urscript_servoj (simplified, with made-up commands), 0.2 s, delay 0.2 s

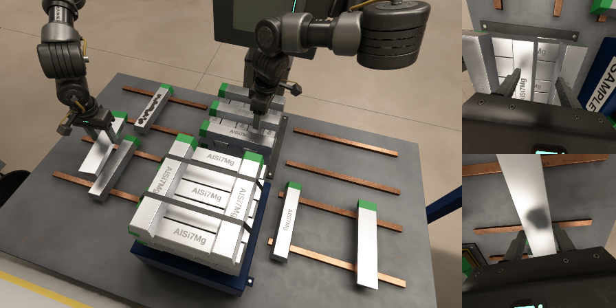R joints 103 44 -119 85 -70 11 -57, 566 -404 120, 0 0 -100, 13 -99 0, 54. L joints 107 6 -105 128 -69 6 113, 365 59 165, 0 0 -100, 99 -13 0, 70. Torso joints 789. Base. Camera 936 121 788, -54 -15 -83, -29 96 2
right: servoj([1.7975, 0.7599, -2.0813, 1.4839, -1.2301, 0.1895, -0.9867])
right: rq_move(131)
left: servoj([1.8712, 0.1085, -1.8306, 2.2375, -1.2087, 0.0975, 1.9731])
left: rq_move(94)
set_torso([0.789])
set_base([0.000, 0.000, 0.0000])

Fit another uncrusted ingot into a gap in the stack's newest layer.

right: servoj([1.8902, 0.7673, -2.0542, 1.8706, -1.2546, 0.1451, -0.9431])
right: rq_move(154)
left: servoj([1.8821, 0.3673, -1.9087, 2.2233, -1.2173, 0.1031, 1.3843])
set_base([0.000, 0.000, -0.0002])
